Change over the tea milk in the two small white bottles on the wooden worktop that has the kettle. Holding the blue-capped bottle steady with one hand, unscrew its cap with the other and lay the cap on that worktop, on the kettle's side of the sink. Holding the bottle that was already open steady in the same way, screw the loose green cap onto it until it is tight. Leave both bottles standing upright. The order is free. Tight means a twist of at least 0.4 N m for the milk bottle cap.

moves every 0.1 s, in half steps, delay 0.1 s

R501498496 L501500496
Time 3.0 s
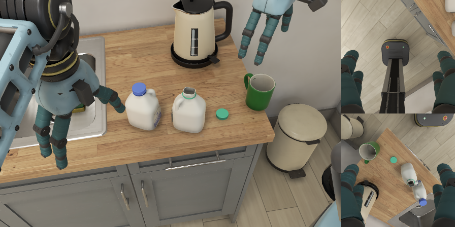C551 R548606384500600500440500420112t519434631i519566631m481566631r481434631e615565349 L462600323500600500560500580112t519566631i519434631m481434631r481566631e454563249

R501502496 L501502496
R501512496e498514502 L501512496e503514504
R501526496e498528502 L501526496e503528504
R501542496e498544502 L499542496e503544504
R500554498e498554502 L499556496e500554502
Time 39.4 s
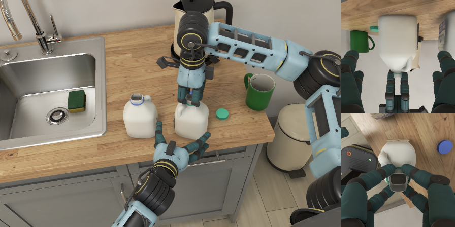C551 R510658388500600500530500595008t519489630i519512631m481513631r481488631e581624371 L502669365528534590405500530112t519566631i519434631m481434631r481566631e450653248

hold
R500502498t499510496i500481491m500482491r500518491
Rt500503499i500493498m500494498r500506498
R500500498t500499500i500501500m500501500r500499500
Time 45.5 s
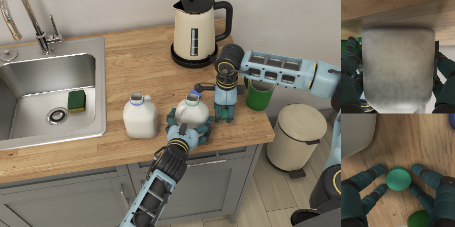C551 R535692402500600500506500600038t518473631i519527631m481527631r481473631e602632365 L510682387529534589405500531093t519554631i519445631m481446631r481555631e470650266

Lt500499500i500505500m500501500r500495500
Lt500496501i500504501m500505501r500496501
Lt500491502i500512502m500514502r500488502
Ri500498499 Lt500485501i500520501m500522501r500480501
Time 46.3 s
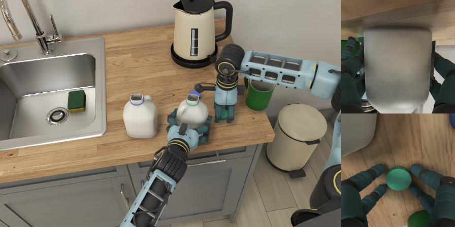C551 R535692402500600500506500600036t519474631i519526630m481527631r481473631e602632365 L510682387529534589405500531080t519548632i519451632m481451632r481548632e470650266

Ri500501500 Lr500483500
Ri500501500
hold
Rt500499500 L501498496
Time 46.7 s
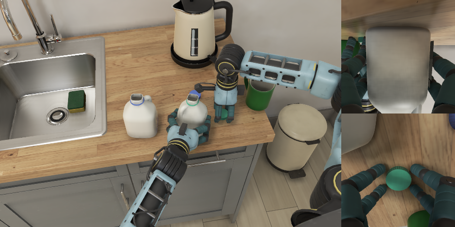C551 R535692402500600500506500600036t519474631i519526631m481527631r481473631e602632365 L510682387529534589405500531076t519546631i519453632m481453632r481546632e470650266

hold
Rt499499500
hold
R502500498
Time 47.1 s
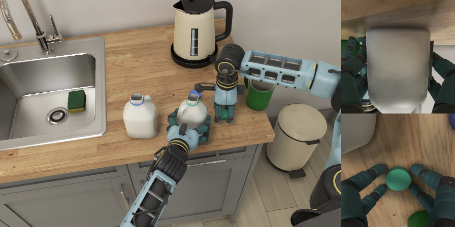C551 R535692402500600500506500600037t519474631i519526631m481527631r481473631e602632365 L510682387529534589405500531076t519546631i519454632m481454632r481546632e470651266

hold
hold
Rt500504500i500496500m500495500r500504500
R502498498 L501498496
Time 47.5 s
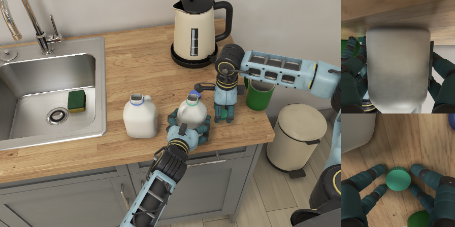C551 R535692402500600500506500600037t518473631i519526631m481527631r481473631e602632365 L510682387529534589405500531076t519546631i519454632m481454632r481546632e470651266

Rt500505500i500495500r500504500
Rt500505500i500495500m500495500r500504500
Rt500504500i500495500m500495500r500504500
Rt500504500i500495500m500495500r500504500
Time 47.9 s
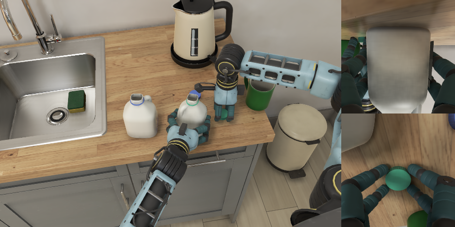C551 R535692402500600500506500600026t518479631i519521631m481521631r481478631e602632365 L510682387529534589405500531076t519546631i519454632m481454632r481546632e470651266

Rt500505500i500495500m500495500r500504500
Rt500499500i500498500m500501500r500504500
Rt500504499i500494498m500493498r500506499
Rt500512495i500482492m500481492r500517493
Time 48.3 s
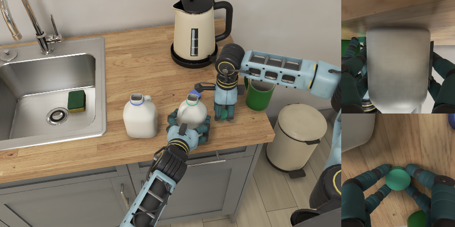C551 R535692402500600500506500600022t518480631i519519631m481519631r481481631e602632365 L510682387529534589405500531076t519546631i519454632m481454632r481546632e470651266

Rt500520491i500471485m500470485r500527486
Rt500520491i500470484m500470484r500529485
Rt500518492m500472485
R499494496i500473486
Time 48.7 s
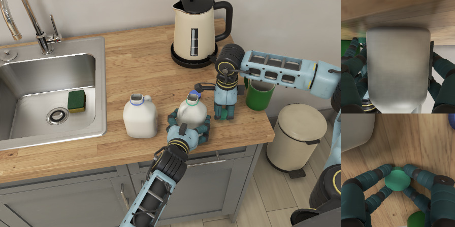C551 R535692402500600500506500600014t520484629i519515630m481515630r481483630e602632365 L510682387529534589405500531076t519546631i519454632m481454632r481546632e470651266

R500480498
R499460496m500474486
R496426489500496500500
R492396477500492500500
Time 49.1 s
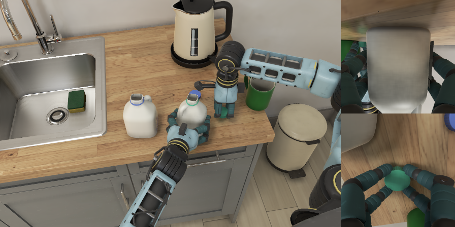C551 R535688402500600500506500600014t520485629i519515630m481514630r481483630e602632365 L510682387529534589405500531076t519546631i519454632m481454632r481546632e470651266

R484376466500488500500
R476366460500486500500
R468364457500484500500e462474513
R457366455500482498500e448466518
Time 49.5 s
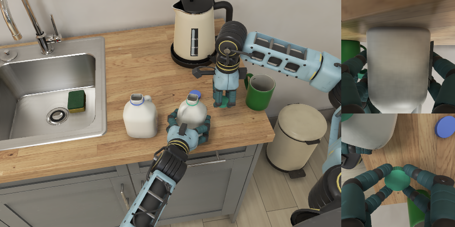C551 R532669397499600500500500600014t520485629i519515630m481514630r481483630e601630365 L510682387529534589405500531076t519546631i519454632m481454632r481546632e470651266

R438378459500482498500
R416394463500482498500
R401416469500484500500
R402438475500486500500
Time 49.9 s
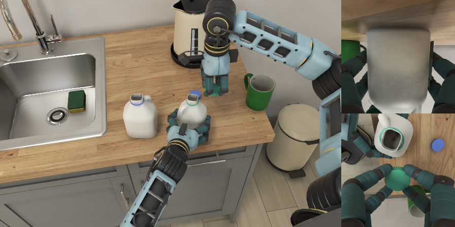C551 R522650391500600500490500599014t520485629i519515630m481514630r481483630e591624369 L510682387529534589405500531076t519546631i519454632m481454632r481546632e470651266

R429462480t498516493i501473485m501474486r501528485
hold
hold
R497498496i501473486m501474486r501528485
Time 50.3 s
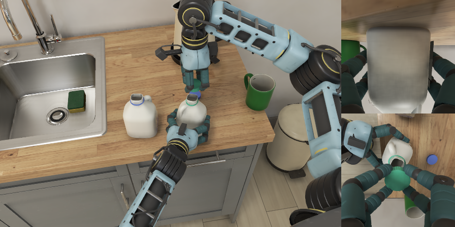C551 R511644389500600500485500599014t520485629i519515630m481514630r481483630e578620370 L509682387529534589405500531076t519546631i519454632m481454632r481546632e470651266

Ri501473486m501474486r501528485 Li500516500m500516499
Ri501473486m501474486r501528485
R499508496i501473486m501474486r501528485
R499524492i501473486m501474486r501528485
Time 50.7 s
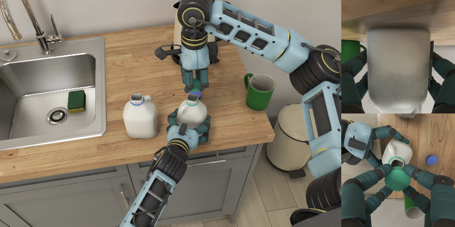C551 R510644389500600500485500599014t520485629i519515630m481514630r481483630e578620370 L510682387529534589405500531076t519546631i519454632m481454632r481546632e470651266

R499540492i501473486m501474486r501528485
R499548494i502473486m502474486r502528485
R499546496500496500500i502473486m502474486r502528485
R501536496500488500500i502473486m502474486r502528485
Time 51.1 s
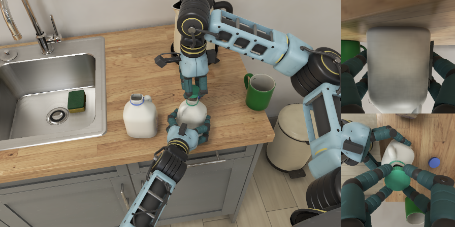C551 R510650389500600500485500599014t520485629i519515630m481514630r481483630e579621371 L510682387529534589405500531076t519546631i519454632m481454632r481546632e470651266

R501526496500466500500i502473486m502474486r502528485
R501520496500438500500i502473486m502474486r502528485
R502514498500410500500i502473486m502474486r502528485
R500508498500390500500i502473486m502474486r502528485e502500500
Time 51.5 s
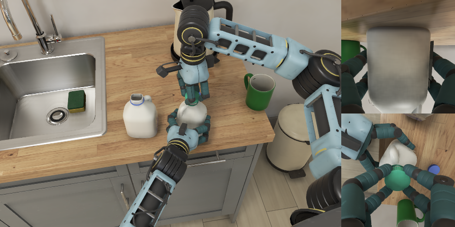C551 R510655389500600500464500593014t520485629i519515630m481514630r481483630e580623371 L510682387529534589405500531076t519546631i519454632m481454632r481546632e470651266

R502504498500388500500i502473486m502474486r502528485
R501500496500402500500i502472485m502474486r502528485
Rt498516493i500472485r500527486
R501500496500484500500
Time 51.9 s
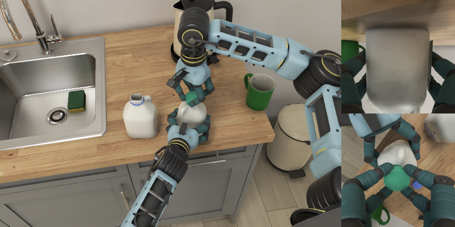C551 R510656389500600500420500560014t522486629i519516630m481511629r481484630e581624371 L510682388527534590404500529076t519545631i519453632m481454632r481546632e470651266

R501500496500532500500
R502500498500572500500
R503500495500602498500
R503500495500624498500
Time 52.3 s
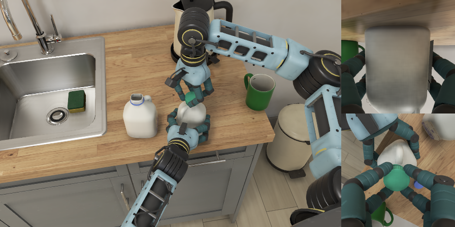C551 R510656389499600500432500573014t522485629i519515630m481510629r481485629e581624371 L509682388528534590404500529076t519546631i519453632m481454632r481546632e470652266

R501500496500636500500
R502500498500640500500e498496500
R502500498500642500500
R500500498500642500500
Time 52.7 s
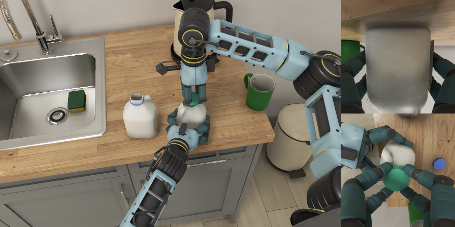C551 R510656388500600499499501600014t522485629i519515630m481510629r481485629e581624371 L510682387529534589405500531076t519546631i519454632m481455632r481546632e470650266

R498500498502644500500
R498500498502644500500
R498500498502644500500e500492498
R498500500502644500500
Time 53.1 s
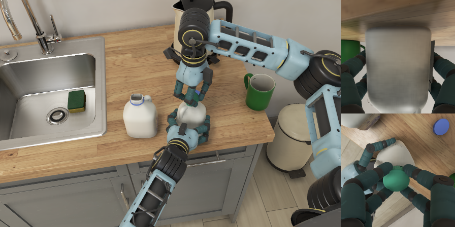C551 R510656388500600500571500570014t522485629i519515630m481510629r481485629e581624371 L510681387529535589405501531076t519546631i519454632m481455632r481547632e470650266

R498500500502644500500
R498500500502644502500
R500500500502644502500
R500500500502644502500 Lt500489500i500515500m500514500
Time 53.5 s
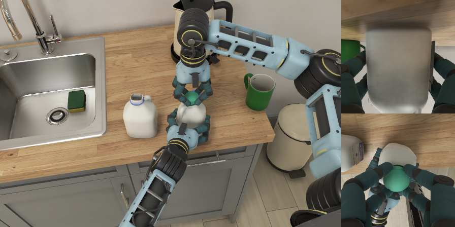C551 R510656388500600499600500498014t522485629i519515630m481510628r481486629e581623371 L510681387529535589405501531076t519546631i519454632m481455632r481547632e470650266

R500500500502644500500
R500502502502642500500 L501500496
R498502502502642500500
R498502502502644500500e500496500
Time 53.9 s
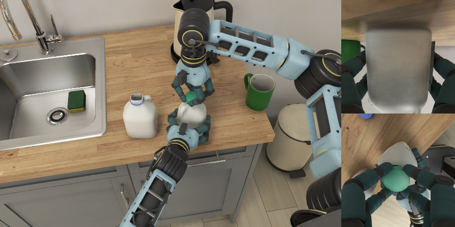C551 R510656388500600499568499427014t522485630i519515630m481510628r481486629e581623371 L510681387529535589405501531076t519546631i519454632m481455632r481547632e470650266

R500502500502644500500
R500502500502644500500
R502502500502640500500
R502502502502632500500
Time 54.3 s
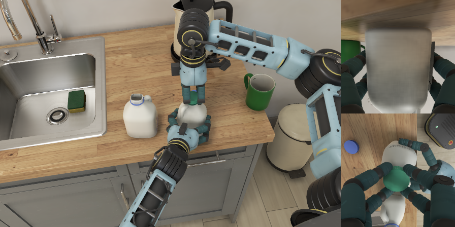C551 R510657388500600499495499400014t522485630i519515630m481510628r481486629e581622371 L510681387529535589405500531076t519546631i519454632m481455632r481547632e470650266

R502500502502618500500
R502500502502598500500
R502500500502576500500e502492498
R502500500502556500500
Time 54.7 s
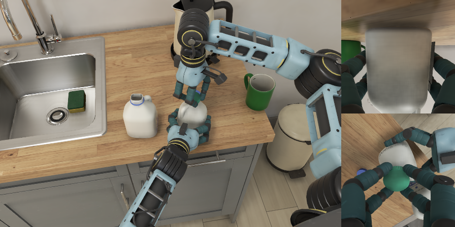C551 R510657388500600499437499422014t522484630i519514629m481510628r481486629e581623371 L510681387529534589405500531076t518546631i519454632m481454632r481546632e470650266

R502500500502538500500
hold
R500500500502512500500
hold
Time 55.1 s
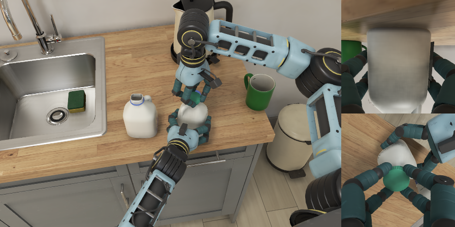C551 R510657388500600499423500436014t522484630i519514629m481510628r481486629e582622370 L510682387530534589405500532076t518546631i519454632m481454632r481546633e469650266

hold
hold
R502498500t498513494i500479490m500483491r500519491 Lt500492500i500512500m500512500r500489499
R502496500t499505499i500493498m500494498r500507498 Lt500497500i500504500m500504500r500496500
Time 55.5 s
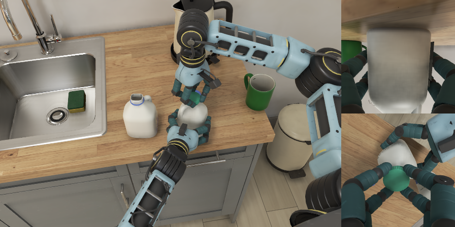C551 R510657388500600499423500437014t522484630i519514629m481510628r481486629e581622370 L510682387530534589405500532076t518546631i519454632m481454632r481546633e469650266

Rt500499500i500501500m500501500r500499500 Lt500501500i500499500m500499500r500501500
Rt500497500i500503500m500503500r500497500 Lt500503500i500497500m500497500r500503500
Rt499495500i500504500m500504500r500496500 Lt500505500i500496500m500496500r500505500
Rt498489500i500511500m500514501r500489500 Lt500519500i500482500m500484500r500518500
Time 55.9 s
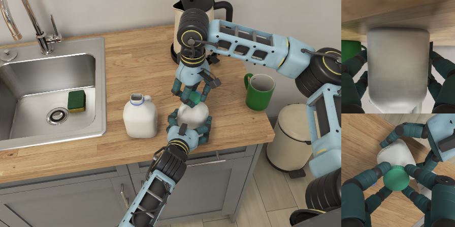C551 R510657389500600500422500437020t523482630i519518630m481513629r481483630e581622370 L510682387530534589405500531081t518549631i519451632m481450631r481548632e469650266

Rt497488501i500512501m500517502r500487501 Lt500516500i500479498m500480499r500518499
R501496496t497492501m500517502r500487501 Lt500512499i500486498m500486499r500513498
R501486496t498498501i500504501m500507501r500495501 Li500496499m500495499
R501474496m500501500r500500501 Lt500501500m500501500
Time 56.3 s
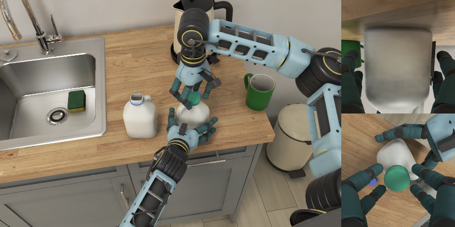C551 R510657389500600500422500438042t519470631i519528631m481529631r481471631e581622370 L510682387529534589405500531112t518565631i519433631m481433631r481565632e469651266

R509452496i500499500m500498500
R524436496t500501500 L501498492
R546424498r500501500 L496490476
R566424496 L489478453
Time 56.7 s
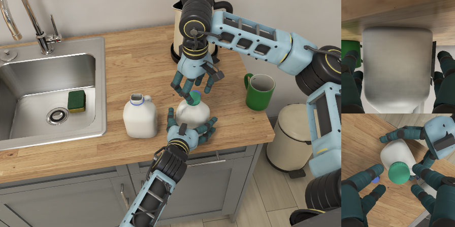C551 R512649389500600500422500438041t519472631i519528631m481529631r481472631e581620370 L510682387529534589405500531112t518566631i519434631m481434631r481566631e469651266

R575432497e545486490 L480460424
R568442496500500500500e548474485 L473446405
R548462495e534474488 L471438398
L472440403
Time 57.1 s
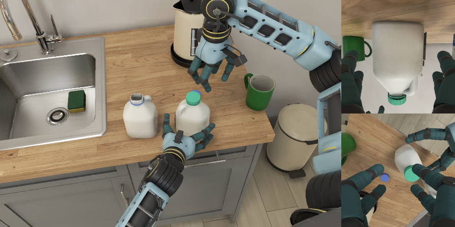C551 R523638388500600500422500438040t519472631i519528631m481528631r481472631e588618368 L506675376528535589405500530112t518566631i519434631m481434631r481566631e460654258

L482458432
R502498500 L491478463
hold
hold
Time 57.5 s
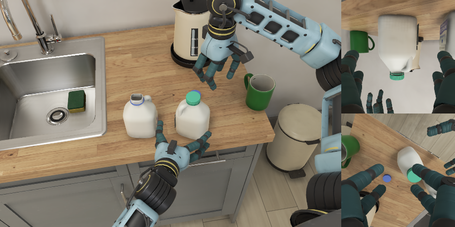C551 R525637388500600500422500438040t519472631i519528631m481528631r481472631e591616367 L503669366528534589405500530112t518566631i519434631m481434631r481566631e451653249

hold
hold
hold
L499498496
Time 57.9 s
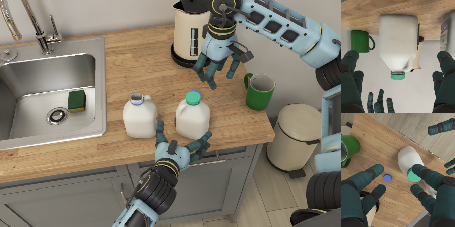C551 R525637388500600500422500438040t519472631i519528631m481528631r481472631e590616367 L503669365529534589405500531112t518566631i519434631m481434631r481566631e451653249

hold
hold
hold
hold
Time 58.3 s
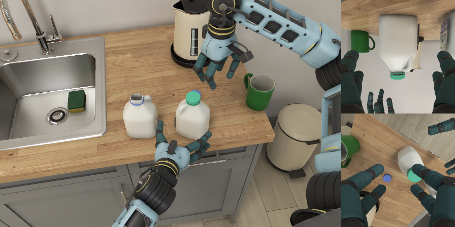C551 R525637389500600500422500438040t519472631i519528631m481528631r481472631e590616367 L503669365529534589405500531112t518566631i519434631m481434631r481566631e451653249

hold
hold
hold
hold
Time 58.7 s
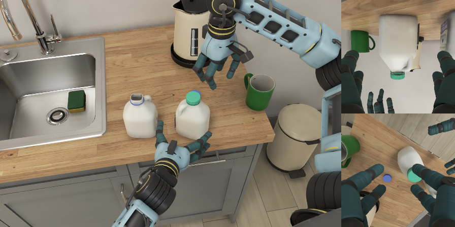C551 R525637388500600500422500438040t519472631i519528631m481528631r481472631e590616367 L503669365529534589405500531112t518566631i519434631m481434631r481566631e451653249

done
